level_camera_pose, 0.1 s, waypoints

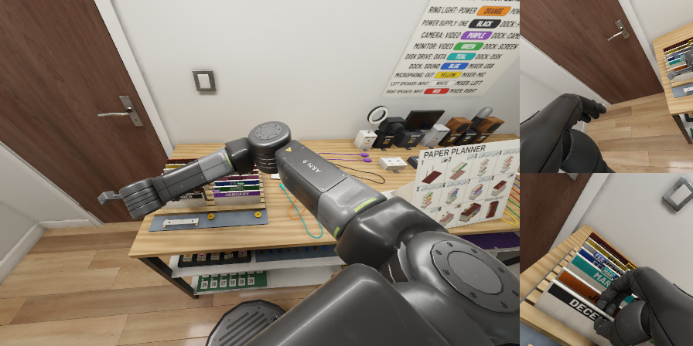R -275 481 366, -2 98 20, -8 -20 98, 9, tips 15 35 125, 24 59 125, 6 59 125, -10 40 66, -21 39 59. L -427 105 -19, 0 100 0, 50 0 -87, 96, tips 15 12 123, 21 -106 124, 4 -106 125, -13 -107 122, -28 -104 102. Base. Head -30 44. Camera 581, 1 71 70, 100 -2 0
R431620342498598520492480598009t500500500i500500500m500500500r500500500l500500500 L393526245500600500550500413096t500500500i500500500m500500500r500500500l500500500 B500500500 E500500

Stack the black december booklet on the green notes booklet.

R431620341498598519492481598000t500506500i500496500m500495500l501500499 E496499
